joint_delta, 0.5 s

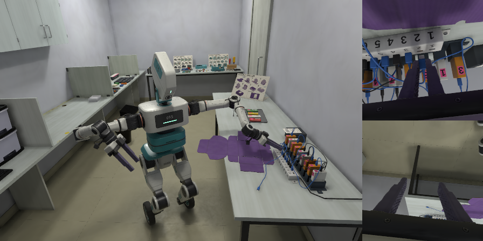R joints 105 86 -80 109 -63 83 152, 428 -330 212, 33 47 -82, -82 57 0, 70. L joints 107 72 -125 98 -149 74 -77, 542 621 75, 45 73 -52, -85 52 0, 15. Torso joints 242. Base. Camera 1387 -480 860, -83 38 -40, 44 90 -6

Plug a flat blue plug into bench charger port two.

R501498501499500501501500 L483491490489490487524485 B500500500
